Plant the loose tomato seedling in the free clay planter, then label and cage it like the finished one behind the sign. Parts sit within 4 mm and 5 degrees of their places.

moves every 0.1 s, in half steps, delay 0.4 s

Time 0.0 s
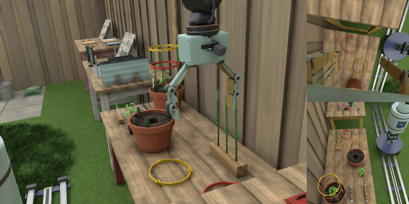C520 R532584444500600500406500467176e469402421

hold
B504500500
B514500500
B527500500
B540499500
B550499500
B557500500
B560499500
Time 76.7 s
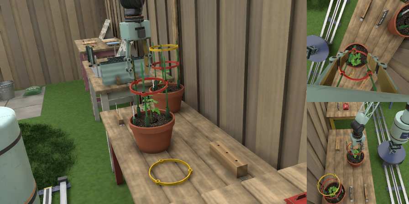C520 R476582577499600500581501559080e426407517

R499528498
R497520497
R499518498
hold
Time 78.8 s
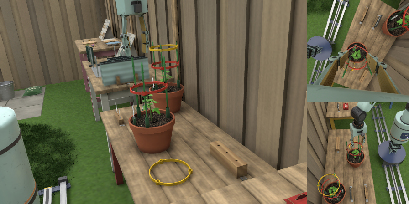C520 R476552574500600500583500556080e416393504

R522500433498536501500
R521502435498536501500
R520506439498534499500
R518514449498528499500
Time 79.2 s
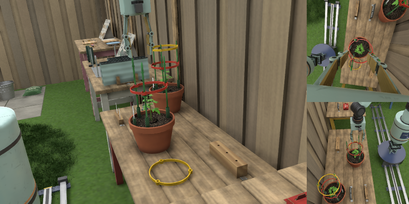C520 R480552561500600501595499532080e417390496

R513536468496516499500
R505558487496506499500
R502570501
R500572500
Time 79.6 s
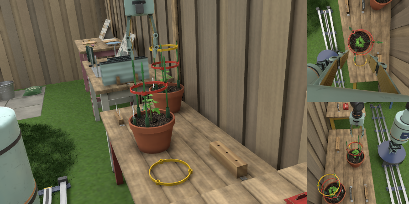C520 R485553547500600501600500506080e420388489

R498572499
R498572499
R500570500
R500568500
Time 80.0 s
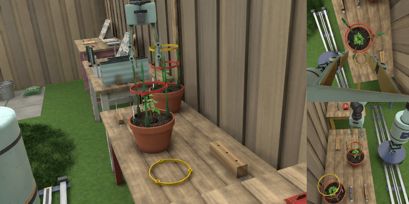C520 R486563543500600500600500498080e425392491

R500562500
R500550500
R498540499
R496530499
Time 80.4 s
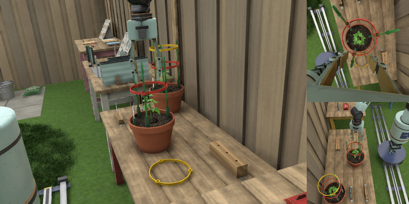C520 R486578543500600500600500498080e432399498

R494520498
hold
hold
R497502497
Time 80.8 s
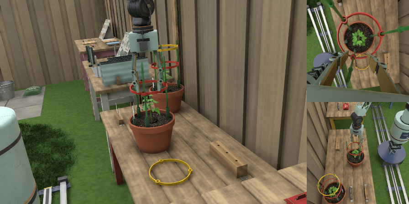C520 R486589543500600500600500498081e438405502

R497482497
R498456499
R500428500
R500414500
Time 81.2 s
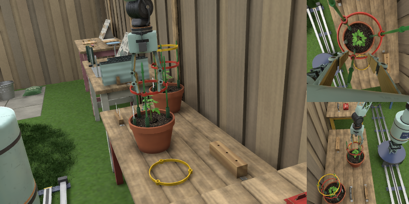C520 R486590543501600500600499498082e438405502

R500440500
hold
hold
hold
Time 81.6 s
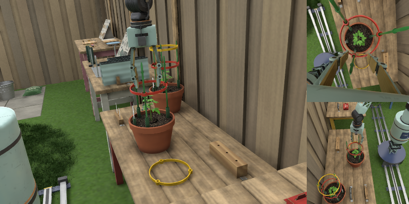C520 R486581543501600500600499498080e433400499

hold
hold
R500468500
R500436500
